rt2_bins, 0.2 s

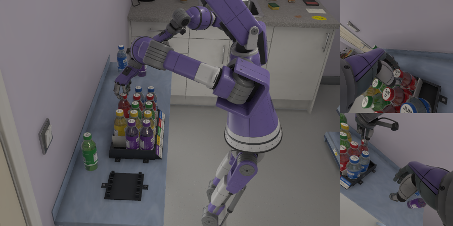R 418 -241 244, 0 0 -100, 94 34 0, 39, tips 15 20 124, 24 74 125, 7 74 125, -10 40 66. L 511 38 175, 0 0 -100, -47 -88 -1, 24, tips 15 -28 124, 24 -67 125, 7 -66 125, -11 -43 56. Base. Camera 0 1376 1082, 18 -80 -58, -97 -23 3

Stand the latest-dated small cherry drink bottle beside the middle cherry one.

0 128 128 128 128 128 128 152 128 128 128 128 128 128 128 128 128 128 128 128 128 128 127 128 128 128 226 127 142 132 129 121 130 129 121 130 128 128 128 128 128 128
